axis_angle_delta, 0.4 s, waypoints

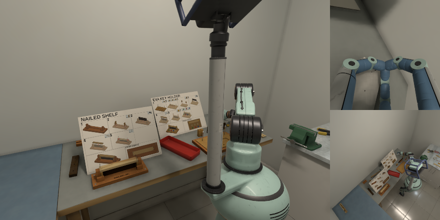R 633 -393 43, 91 26 -31, 37 -84 39, 0, tips 0 -6 132, 6 3 133, -6 4 132. Base. Camera -488 617 634, 84 -41 -35, -44 -90 0

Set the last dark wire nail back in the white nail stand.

position: -0.1 0.2 -0.5; rotation: -0.89 -0.38 0.26 2.0; thumb: 0.0 0.2 -0.2; index: -0.4 -0.2 -0.4; middle: 0.3 -0.2 -0.3
base: 0.0 0.0 0.0
